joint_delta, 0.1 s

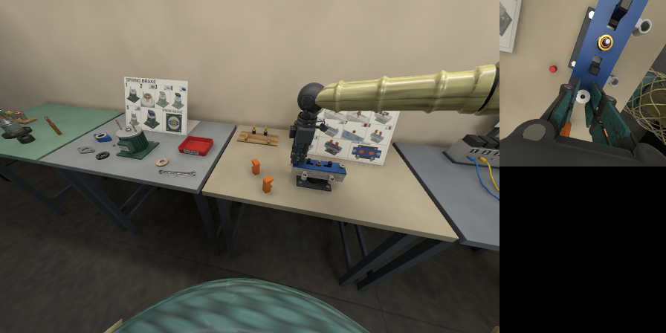R joints 122 31 65 108 -66 -75 -29, 681 -40 116, 0 0 -100, -99 -11 0, 21. Torso joints 537. Base. Camera 131 20 532, 72 18 -67, 24 -97 0

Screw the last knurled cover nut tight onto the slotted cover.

R526489467500521523753479 B500500500
